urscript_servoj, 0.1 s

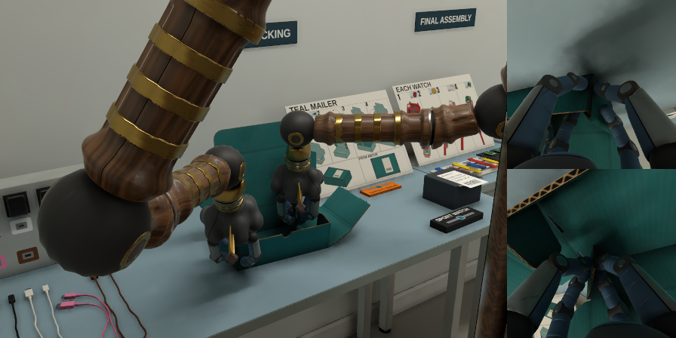R joints 36 28 -85 86 7 -85 35, 653 -91 43, 30 -19 -94, 93 27 24, 1, tips 0 -9 177, 10 4 178, -1 11 178, -11 -1 176. L joints 77 37 -122 104 24 -56 -23, 578 125 48, 40 -26 -88, -22 90 -37, 38, tips 0 20 181, 28 6 181, -1 -38 185, -37 -1 177. Torso joints 573. Base. Camera -293 558 590, 82 -46 -34, -50 -87 -4
servoj([0.6231, 0.4876, -1.4855, 1.4947, 0.1307, -1.4845, 0.6089]) # right
rq_move(254) # right
set_thumb([0.000, -0.009, 0.177]) # right
set_index([0.010, 0.004, 0.178]) # right
set_middle([-0.001, 0.011, 0.178]) # right
set_ring([-0.011, -0.001, 0.176]) # right
servoj([1.3425, 0.6543, -2.1284, 1.8162, 0.4110, -0.9702, -0.4029]) # left
rq_move(205) # left
set_thumb([0.000, 0.020, 0.181]) # left
set_index([0.028, 0.006, 0.181]) # left
set_middle([-0.001, -0.038, 0.185]) # left
set_ring([-0.037, -0.001, 0.177]) # left
set_torso([0.573])
set_base([0.000, 0.000, 0.0000])

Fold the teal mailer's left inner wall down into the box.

servoj([0.6215, 0.4872, -1.4809, 1.4905, 0.1487, -1.4846, 0.6003]) # right
rq_move(255) # right
set_thumb([0.000, -0.007, 0.175]) # right
set_index([0.005, 0.003, 0.175]) # right
set_middle([-0.001, 0.006, 0.175]) # right
set_ring([-0.007, -0.001, 0.173]) # right
servoj([1.3386, 0.6496, -2.1217, 1.8097, 0.4094, -0.9685, -0.4018]) # left
rq_move(225) # left
set_thumb([0.000, 0.015, 0.178]) # left
set_index([0.011, -0.007, 0.173]) # left
set_middle([0.000, -0.033, 0.184]) # left
set_ring([-0.036, -0.005, 0.177]) # left
set_base([0.000, 0.000, 0.0006])
